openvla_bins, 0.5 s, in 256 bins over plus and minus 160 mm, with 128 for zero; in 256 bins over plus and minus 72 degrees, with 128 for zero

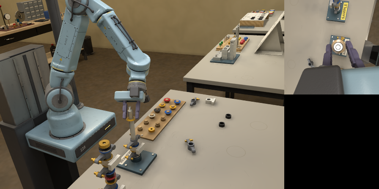R -23 75 925, -5 96 -27, -98 1 19, 33. Base. Camera 666, -9 -90 -43

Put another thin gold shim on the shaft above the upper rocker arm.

133 182 153 128 128 128 88 128 128 128
